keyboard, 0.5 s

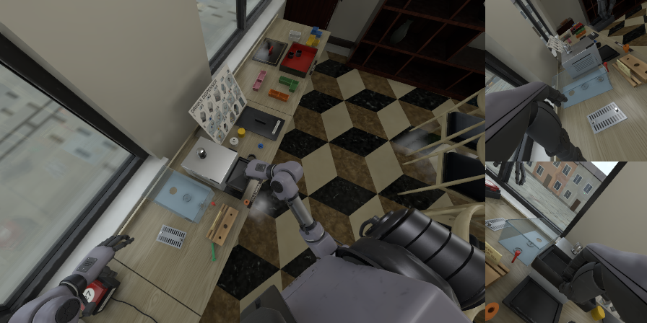R 32 715 227, -19 98 9, -92 -21 34, 0, tips 14 42 123, 21 54 125, 5 52 125, -12 43 56, -28 40 51. L -451 694 -89, 0 100 0, -18 0 -98, 96, tips 15 12 123, 26 -105 124, 5 -106 125, -16 -106 122, -40 -102 103. Base. Camera 942, 0 92 39, 100 0 0

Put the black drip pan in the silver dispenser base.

B 5 -9 -0.9
